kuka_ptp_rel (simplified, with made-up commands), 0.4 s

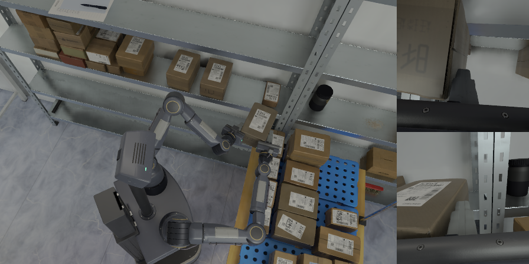R joints 28 84 75 79 -1 -4 86, 715 37 1129, 69 72 4, 72 -70 1, 0. L joints -4 39 29 107 62 -76 -57, 598 147 1133, 84 42 -34, -47 88 -6, 0. Torso joints 577. Base. Camera -26 -485 2583, 24 42 -87, 89 -46 2

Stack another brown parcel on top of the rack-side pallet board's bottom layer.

R: GRIP(0.3)
SET_base({forward 3.8, left 4.1, turn_left -1.32})
